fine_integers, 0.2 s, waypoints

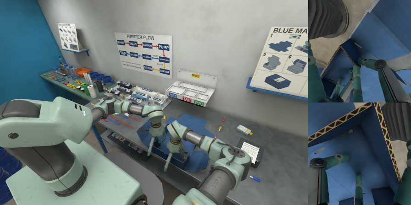R 457 -29 14, 1 2 -100, -51 86 1, 112, tips 0 -38 143, 95 54 129, -41 20 144. L 464 95 62, 1 0 -100, 38 92 0, 69, tips 0 2 143, 98 -57 127, -4 -11 137. Base. Camera 22 -254 784, 63 50 -59, 57 -82 -8
45666,-2949,1443,-8201,30213,267,11229,0,-3795,14268,9457,5442,12936,-4052,2042,14419,46357,9472,6230,6141,30752,9,6894,0,236,14264,9804,-5670,12660,-382,-1116,13749,0,0,0

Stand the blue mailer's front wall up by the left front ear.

45768,-3519,187,-8069,30392,-106,12134,0,-3989,14359,9837,5733,12651,-4705,2993,14567,46232,9495,5862,6127,30802,17,6417,0,51,14023,9812,-5683,12688,-308,-423,13413,5,5,-2
